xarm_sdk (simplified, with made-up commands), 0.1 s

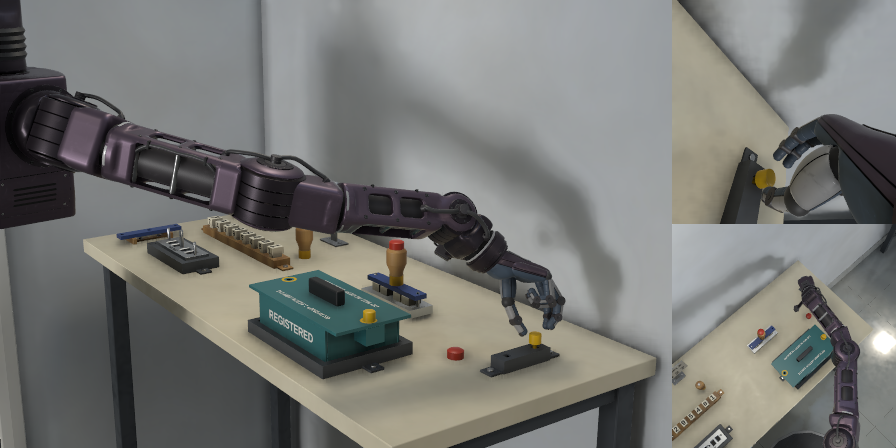R 564 -611 54, -2 -36 -93, 92 -38 12, 28, tips 13 19 105, 20 60 106, 6 60 105, -8 34 55, -18 33 50. Base. Camera -501 -1494 585, 60 75 -27, 78 -62 -1
arm.set_servo_cartesian([563.9, -611.1, 53.6, 172.5, 19.6, 64.9])
arm.set_gripper_position(296)
arm.move_thumb(12.5, 19.3, 104.6)
arm.move_index(20.2, 59.7, 105.8)
arm.move_middle(5.8, 60.1, 104.9)
arm.move_ring(-8.2, 33.7, 55.5)
arm.move_little(-18.1, 33.1, 49.7)
base.move(0.0, 0.0, 0.0)

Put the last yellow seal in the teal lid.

arm.set_servo_cartesian([563.5, -612.9, 41.1, 171.9, 20.4, 64.2])
arm.set_gripper_position(301)
arm.move_thumb(12.6, 19.2, 104.6)
arm.move_index(20.5, 60.1, 105.7)
arm.move_middle(5.7, 60.1, 104.9)
arm.move_ring(-8.3, 33.6, 55.4)
arm.move_little(-17.9, 33.1, 49.5)
